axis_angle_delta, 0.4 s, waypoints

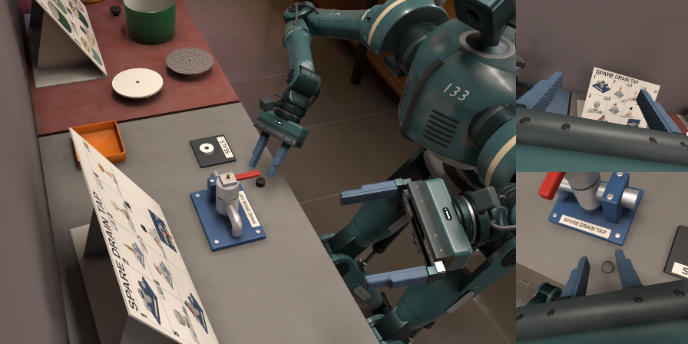R 395 -147 839, 54 35 -77, 55 -84 0, 39. L 463 338 1166, 97 -19 -14, -17 -97 19, 110. Base. Camera 776 727 1715, -28 -67 -68, -94 34 6

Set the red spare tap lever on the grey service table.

right position: 1.4 2.5 8.8; rotation: 0.00 0.00 -1.00 15.1; gripper: 4.6
left position: 0.0 0.0 0.0
base: 0.0 0.0 0.0
